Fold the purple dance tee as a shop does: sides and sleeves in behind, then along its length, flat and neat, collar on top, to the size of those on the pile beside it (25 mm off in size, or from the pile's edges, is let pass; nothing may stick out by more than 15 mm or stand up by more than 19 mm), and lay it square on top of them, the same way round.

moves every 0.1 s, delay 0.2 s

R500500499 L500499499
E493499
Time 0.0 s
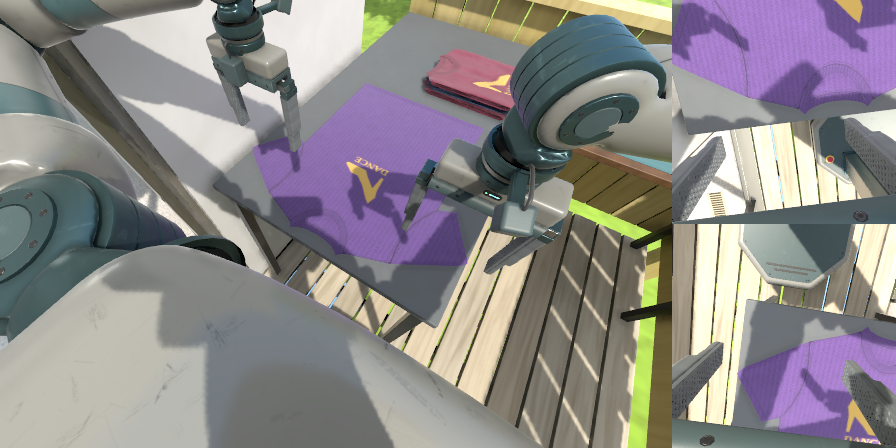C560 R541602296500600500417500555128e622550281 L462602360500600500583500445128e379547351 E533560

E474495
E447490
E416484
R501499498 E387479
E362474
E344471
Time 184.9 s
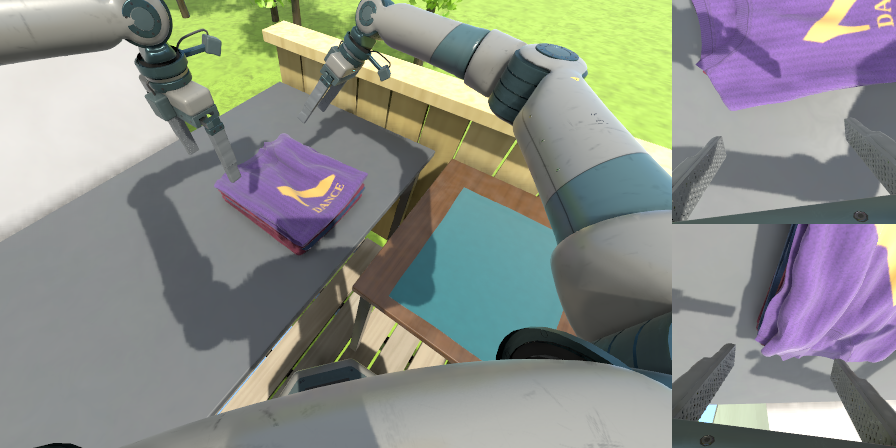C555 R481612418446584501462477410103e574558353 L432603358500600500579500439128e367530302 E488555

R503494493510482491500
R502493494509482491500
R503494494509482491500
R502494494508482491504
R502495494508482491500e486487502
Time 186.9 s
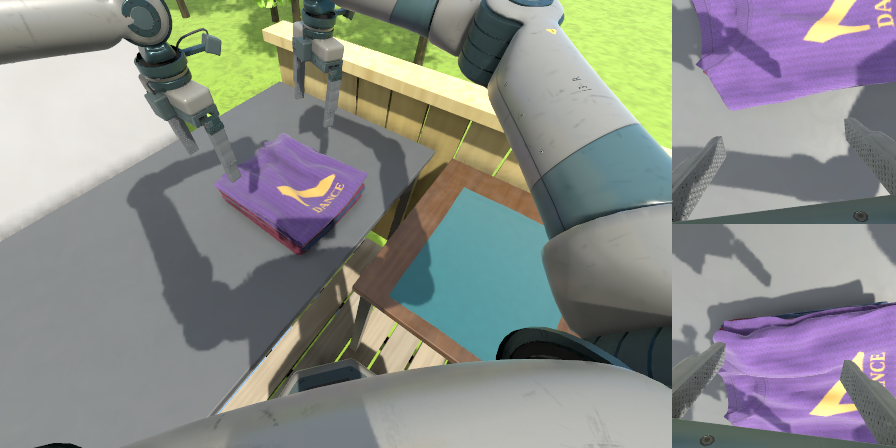C555 R483605409490599500561506421124e555543355 L432603358500600500579500439128e367530302 E488555

R500497495501487495500
R500498495501488495500
R500498496501489495500
R500498496500490496500
R500498497500493497500
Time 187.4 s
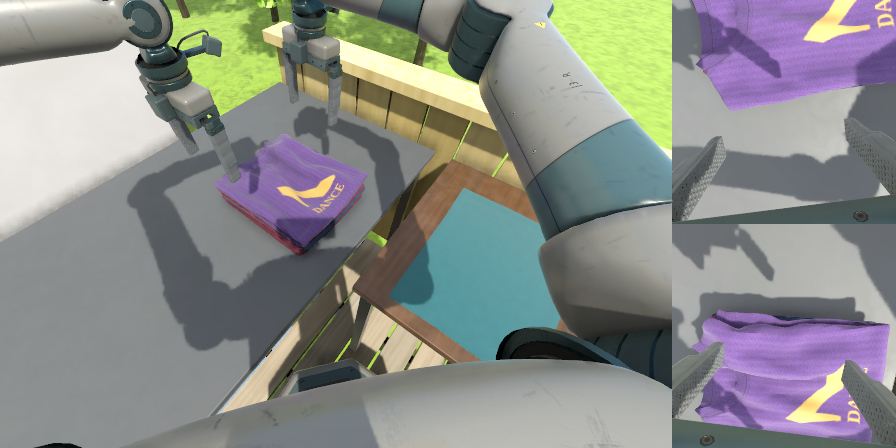C555 R482605407497600500576502434127e551541354 L432603357500600500579500439128e367530302 E488555

hold
hold
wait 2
R498504499500500500495
R496509500500500500485
R493515500
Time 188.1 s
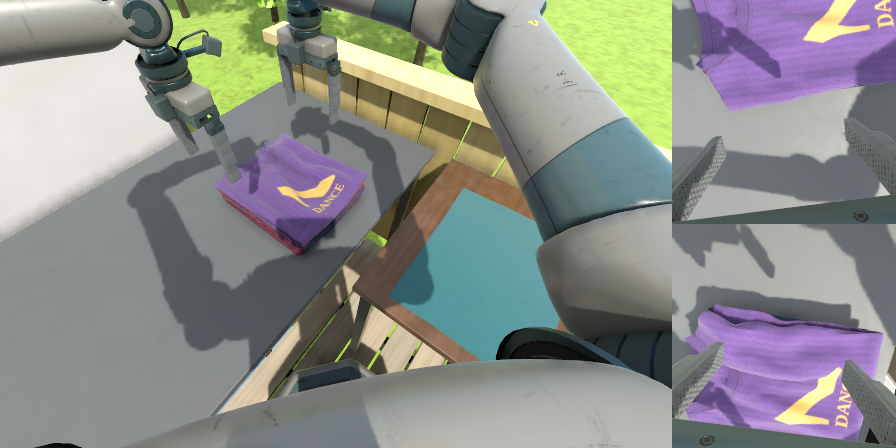C555 R482605407500600500579500439127e549541354 L432603357500600500579500439128e367530302 E488555

R491518501500501500489
R489522501
R488526501501500500487
R487528501
R486528502501500501489e483514499
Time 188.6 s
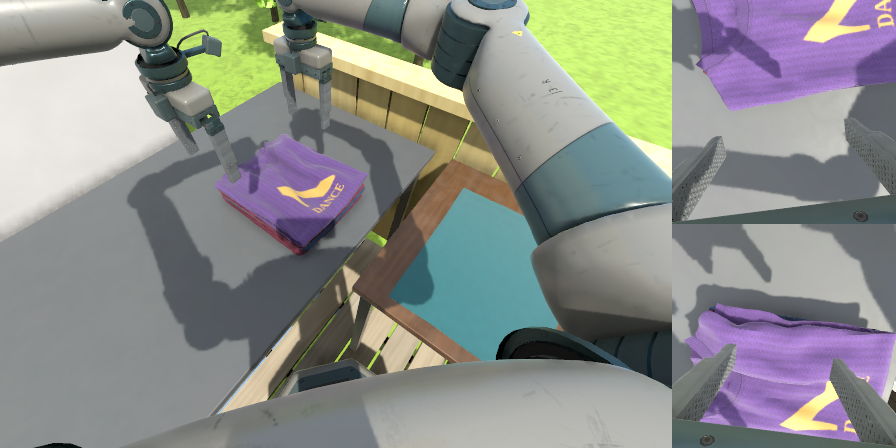C555 R478613408500600499579499439088e544546355 L432603358500600500579500439128e367530302 E488555

R486528502
R488527502500500501490
R488525501500500500500
R490523501501500500495
R491518501
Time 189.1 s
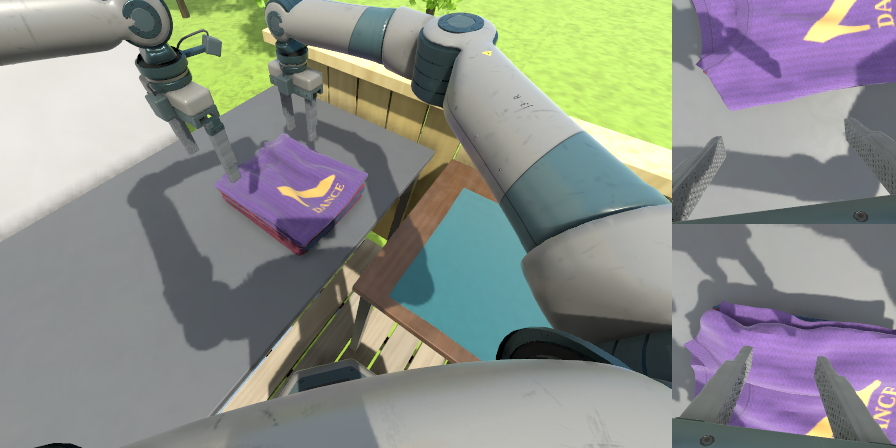C555 R472625409500600500579500439067e537553354 L432603357500600500579500439128e367530302 E488555

R493515500
R496509500
R498504500500500500500
hold
R501499499
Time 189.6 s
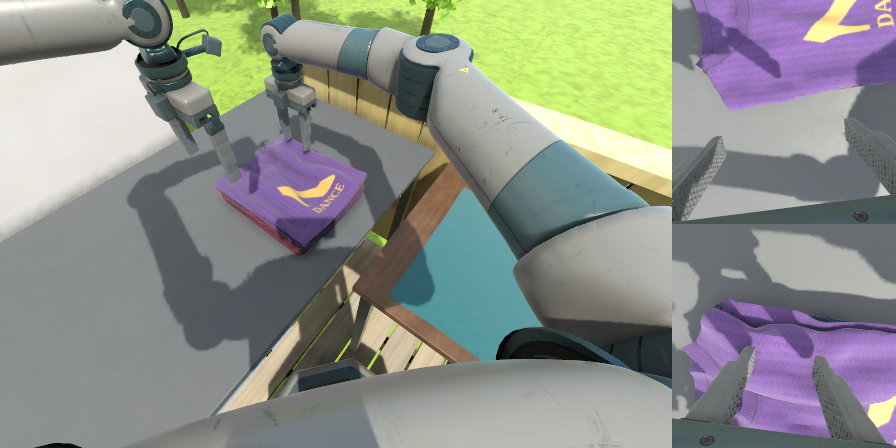C555 R469631409500600500579500439062e533557353 L432603357500600500579500439128e367530302 E488555

hold
hold
R501501499
R501503499
R501505499
R501505499
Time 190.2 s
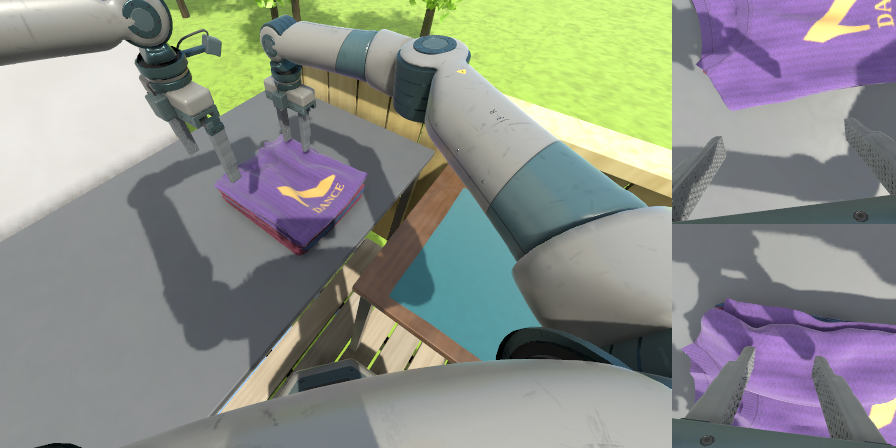C555 R469632410500600500579500439062e533557353 L432603357500600500579500439128e367530302 E488555

R501506499
R501506499
R501507499
R501506498
R501506498
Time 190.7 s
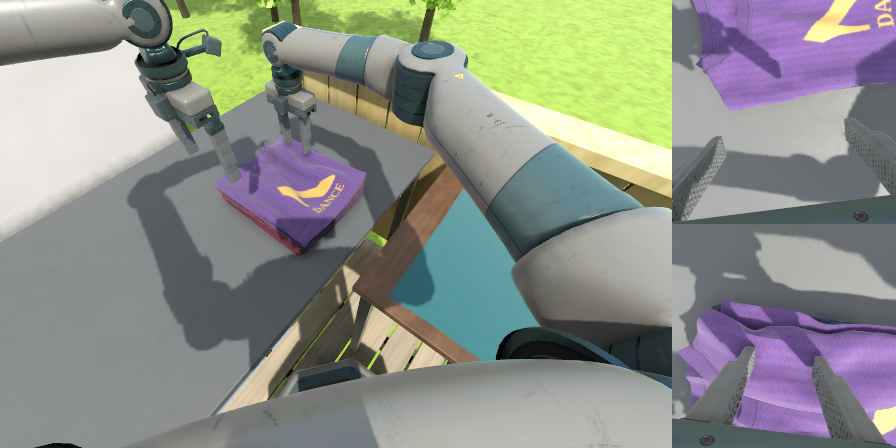C555 R469635410500600500579500439062e532559353 L432603357500600500579500439128e367530302 E488555

R501506499
R501507499
R501507499
R501506499
R501506499
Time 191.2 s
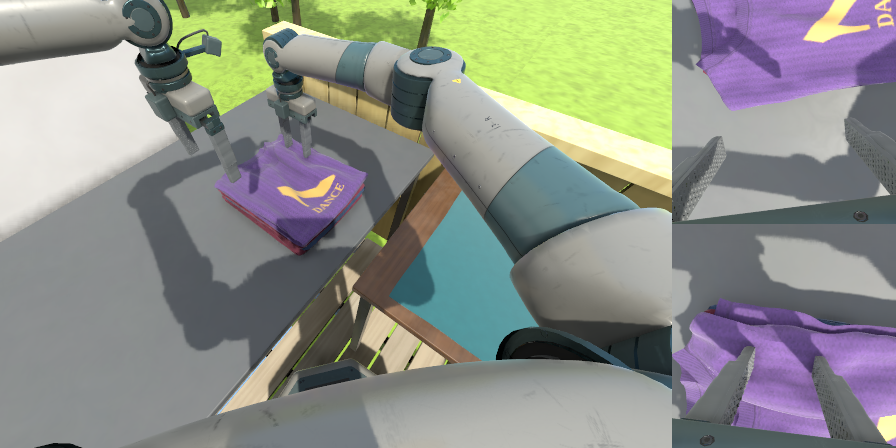C555 R469638409500600500579500439062e532561353 L432603357500600500579500439128e367530302 E488555

R501506499
R501506499
hold
hold
hold
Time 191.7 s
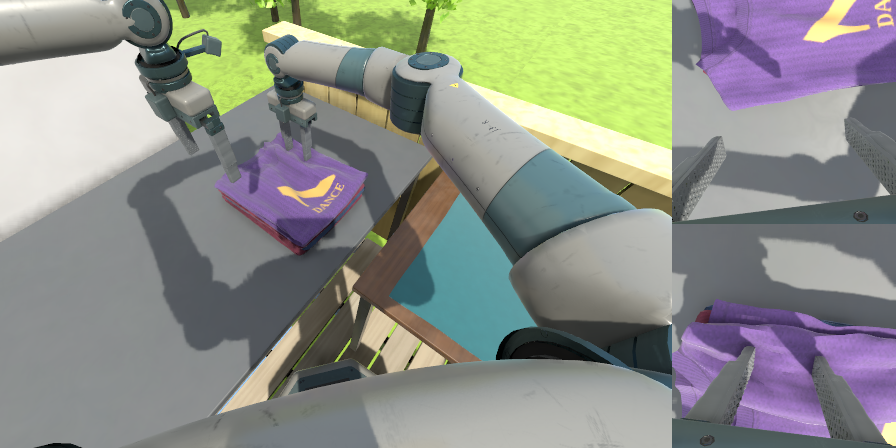C555 R469641410500600500579500439062e532562353 L432603358500600500579500439128e367530302 E488555

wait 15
R502500500
R502500501
R503500502
R503501502
R503501503
R503500503
R503500503
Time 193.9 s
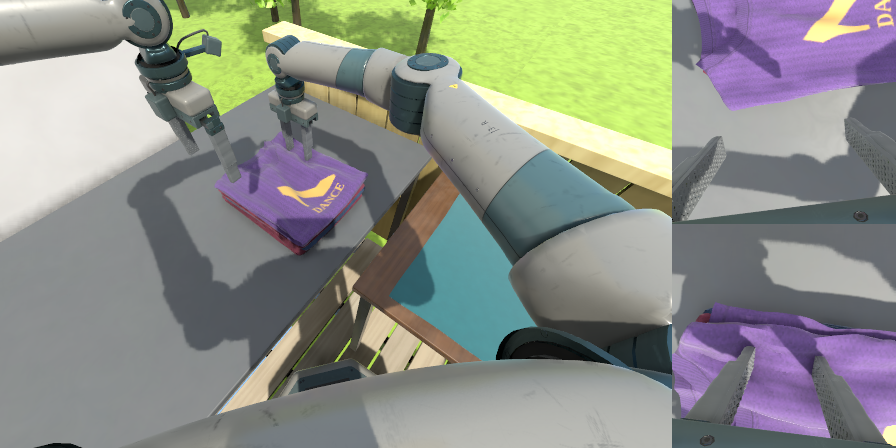C555 R470641410500600500579500439062e532562353 L432603358500600500579500439128e367530302 E488555

R503500503
R503500502
R503500502
R503500501
hold
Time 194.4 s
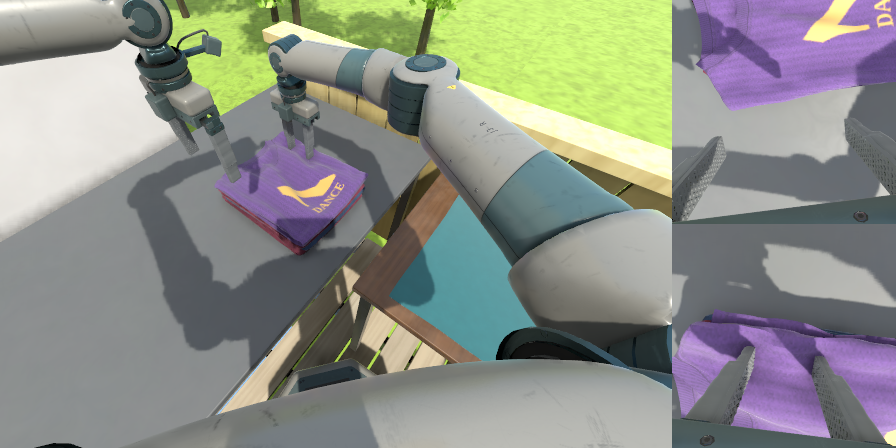C555 R471641412500600500579500439062e531563353 L432603358500600500579500439128e367530302 E488555

hold
R501500500
hold
hold
R501500499
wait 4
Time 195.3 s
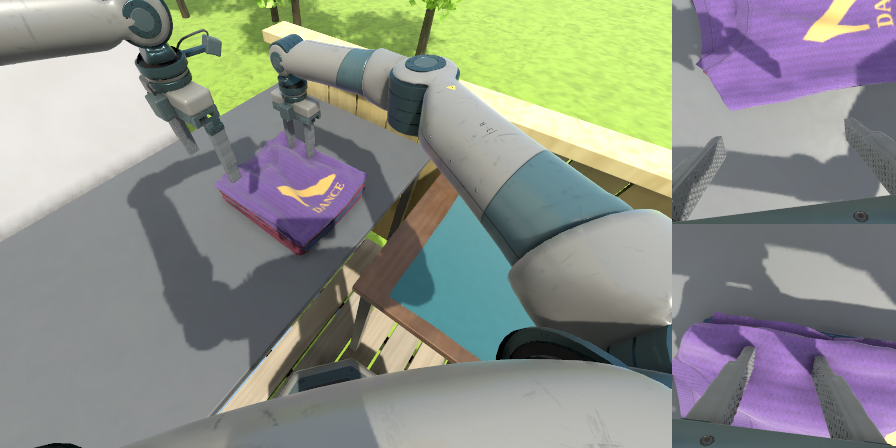C555 R471641412500600500579500439062e531563352 L432603358500600500579500439128e367530302 E488555

hold
R501495499
R501491499
R501486499500499500500
R501484499
R501482499e497488501
R501483499
R501483499
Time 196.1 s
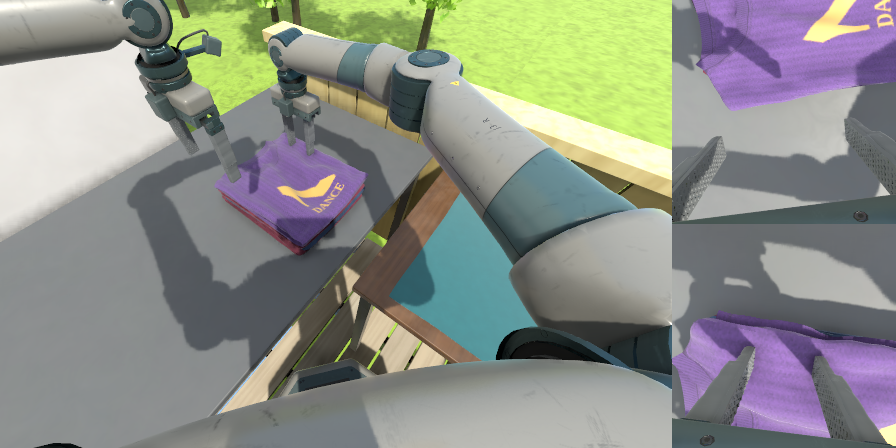C555 R472636412500600500580500440062e532560353 L432603357500600500579500439128e367530302 E488555

R501484499500500500509
R501484498
R502482498500500500516
R504475497
R507469496500500500518
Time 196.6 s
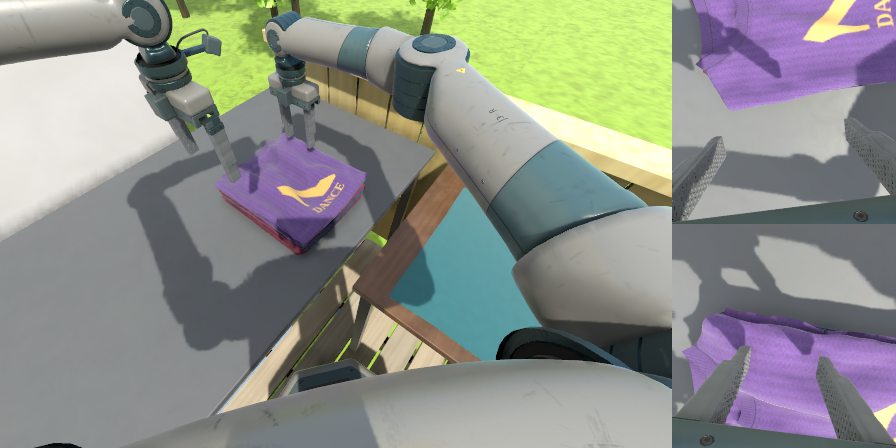C555 R472629412500600500580500440086e533555353 L432603357500600500579500439128e367530302 E488555

R511464494
R515462492500500500516
R519462490e526476502
R521464489500500500508
R521468489
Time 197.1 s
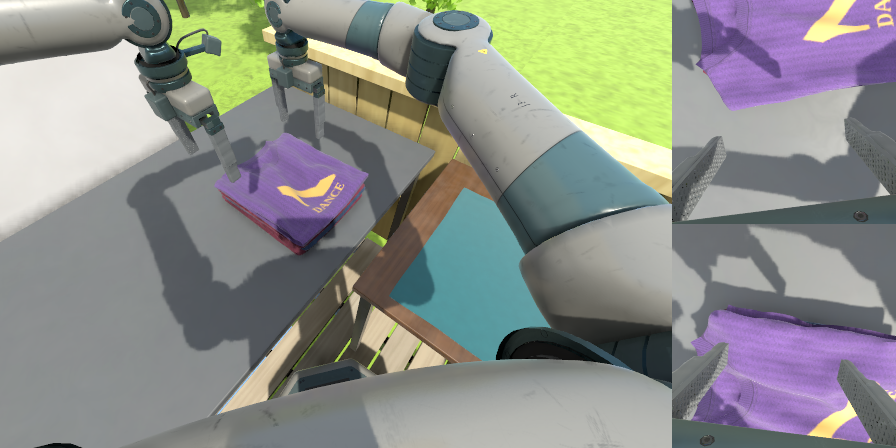C555 R476614410500600500580500440120e541547354 L432603357500600500579500439128e367530302 E488555

R518475490
R512485493
hold
hold
R500499499
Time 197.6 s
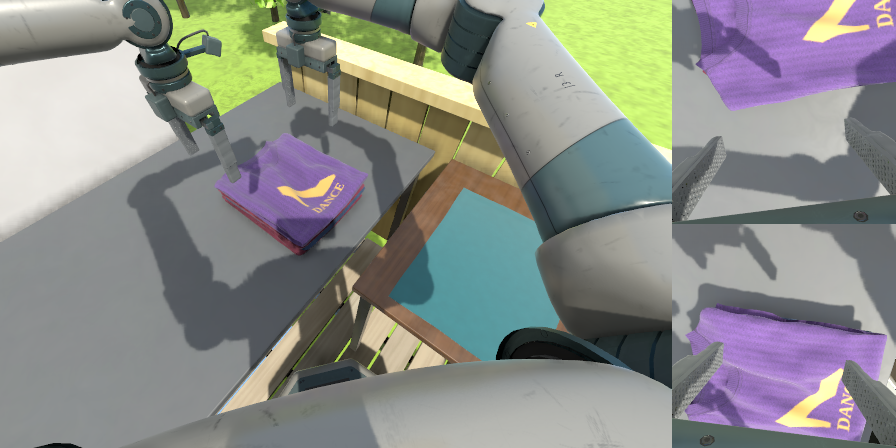C555 R482605407500600501580500440128e550541354 L432603358500600500579500439128e367530302 E488555

hold
hold
hold
hold
hold
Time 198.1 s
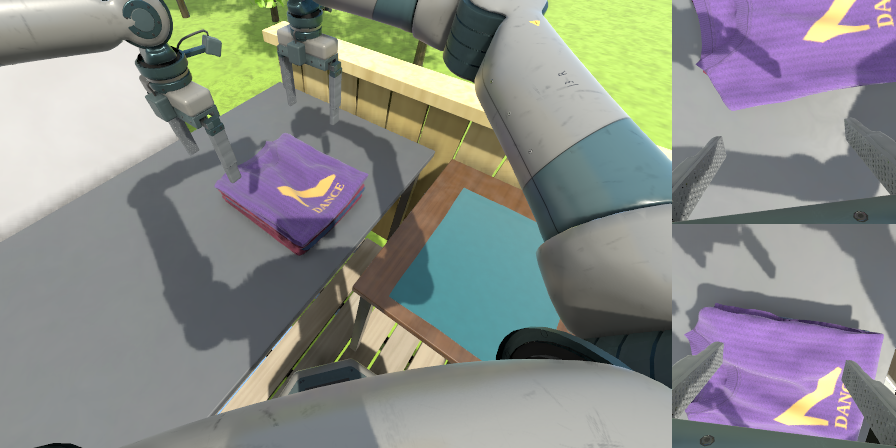C555 R483605407500600500580500440128e550541354 L432603357500600500579500439128e367530302 E488555

hold
hold
hold
hold
hold
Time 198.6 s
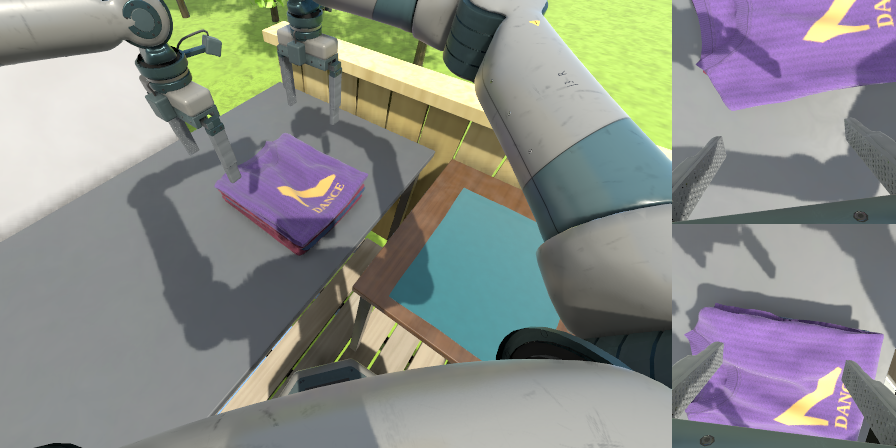C555 R482605407500600500580500440128e549541354 L432603357500600500579500439128e367530302 E488555

done
